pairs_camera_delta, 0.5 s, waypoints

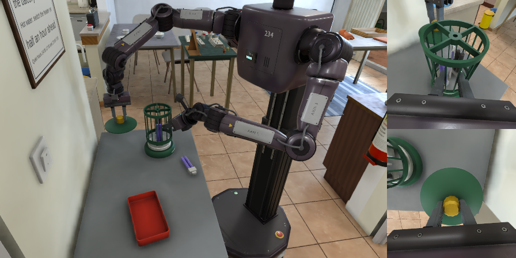R -334 -49 1165, -2 84 55, -95 15 -26, 32. L -110 -18 1098, -69 21 70, 57 -44 69, 25. Base. Camera 746, 3 -83 -55

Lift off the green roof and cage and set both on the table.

R: position x=-2 y=+20 z=+20 rotation rx=-0.2 ry=+4.2 rz=+2.8 grip=-10 | L: position x=+2 y=-86 z=-57 rotation rx=+0.0 ry=+0.0 rz=+0.1 grip=-11
